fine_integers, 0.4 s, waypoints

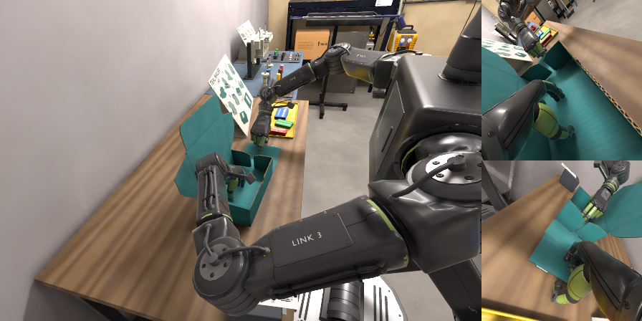R 458 -276 2, -1 5 -100, -4 100 5, 28, tips 16 17 107, 16 77 108, 6 43 74, -10 40 66, -21 39 59. L 459 19 17, 2 0 -100, -3 100 0, 62, tips 15 -8 124, 24 -85 125, 6 -86 125, -10 -40 66, -21 -39 60. Base. Camera 204 490 592, 34 -70 -63, -92 -40 -5
45797,-27605,221,632,-31261,-807,2791,1609,1714,10703,1617,7668,10770,638,4343,7425,-995,4024,6617,-2137,3915,5941,45872,1932,1719,-509,31259,7,6225,1469,-837,12433,2375,-8509,12529,643,-8613,12510,-989,-4030,6626,-2094,-3948,5984,0,0,0

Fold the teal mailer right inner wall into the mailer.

45889,-27545,-608,588,-31287,-791,2800,1618,1694,10709,1615,7662,10773,576,4340,7450,-1006,4064,6572,-2065,3899,5991,45504,2370,469,-459,31376,606,6274,1541,-810,12438,2280,-8511,12531,727,-8631,12706,-992,-4031,6620,-2067,-3949,6003,7,-6,-3
